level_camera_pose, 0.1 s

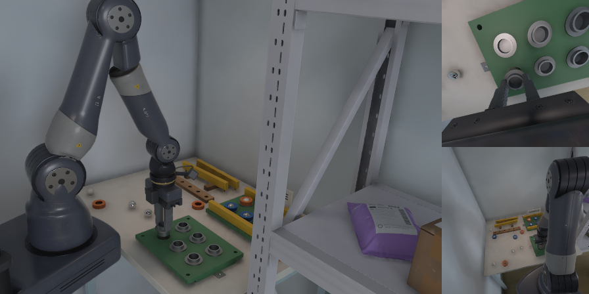R -127 618 1008, 1 100 0, 65 -1 -76, 31. Base. Camera 1481, 2 36 93, 100 -5 0
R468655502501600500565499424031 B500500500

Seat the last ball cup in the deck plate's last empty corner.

R468654502501600500565499424000
